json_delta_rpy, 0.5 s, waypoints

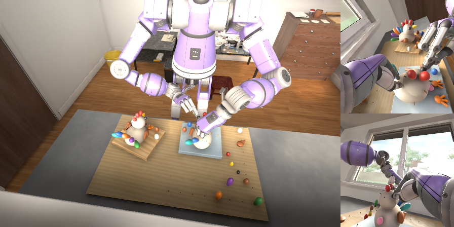R 339 32 146, 65 65 -41, 54 -2 84, 0, tips 14 42 124, 17 50 125, 7 43 71, -10 41 63. L 425 66 121, -12 0 -99, -49 87 6, 0, tips 13 -35 125, 16 -58 126, 6 -44 74, -10 -40 66. Base. Camera 912 -10 728, -69 -10 -72, -14 99 0

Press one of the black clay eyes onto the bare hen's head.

{"right": {"position": {"x": 11.4, "y": 9.2, "z": -6.0}, "rotation": {"roll": -0.4, "pitch": 0.2, "yaw": 0.0}, "thumb": {"thumb_x": 1.1, "thumb_y": 0.9, "thumb_z": 0.0}, "index": {"index_x": -0.6, "index_y": 0.9, "index_z": -0.2}, "middle": {"middle_x": 0.0, "middle_y": 0.2, "middle_z": -1.1}, "ring": {"ring_x": 0.0, "ring_y": 0.1, "ring_z": -1.1}}, "left": {"position": {"x": 1.0, "y": 1.9, "z": -9.4}, "rotation": {"roll": -0.3, "pitch": 0.2, "yaw": -0.1}, "thumb": {"thumb_x": 0.9, "thumb_y": -1.0, "thumb_z": -0.1}, "index": {"index_x": -0.1, "index_y": -0.2, "index_z": 0.1}, "middle": {"middle_x": 0.0, "middle_y": -0.1, "middle_z": -0.1}, "ring": {"ring_x": 0.0, "ring_y": 0.0, "ring_z": 0.1}}}
